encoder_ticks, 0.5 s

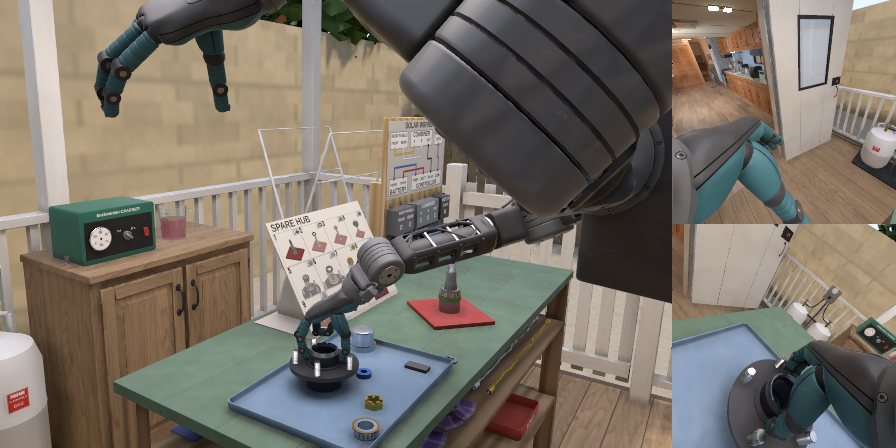R joints 59 8 -88 75 34 -52 48, 550 117 936, 0 0 -100, 85 53 0, 59, tips 15 8 125, 23 82 125, 6 83 125, -10 40 66. L joints 74 119 -36 133 80 -93 103, 336 520 1423, 48 -5 -88, -18 -98 -5, 96, tips 15 12 123, 21 -106 124, 4 -106 125, -13 -107 122. Torso joints 577. Base. Camera -222 785 1421, 73 -65 -21, -67 -75 2
2724,2138,1046,2900,2436,1453,2596,59,15,8,125,23,82,125,6,83,125,-10,40,66,2887,3401,1644,3561,2957,986,3222,96,15,12,123,21,-106,124,4,-106,125,-13,-107,122,577,0,0,2048

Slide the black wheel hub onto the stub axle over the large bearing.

2725,2138,1046,2900,2436,1453,2596,37,18,48,116,22,61,122,5,63,120,-10,40,63,2887,3401,1644,3561,2957,986,3223,96,15,12,123,21,-106,124,4,-106,125,-13,-107,122,577,0,0,2048
